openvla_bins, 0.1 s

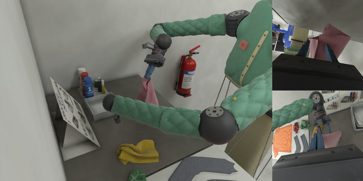R 57 -74 1007, -42 90 -11, -56 -17 81, 2. L 28 109 1072, 71 23 66, -51 -48 71, 52. Base. Camera 838, 3 -84 -55

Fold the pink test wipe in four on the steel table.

128 128 128 128 128 128 9 131 129 130 128 128 128 110 128 128 128
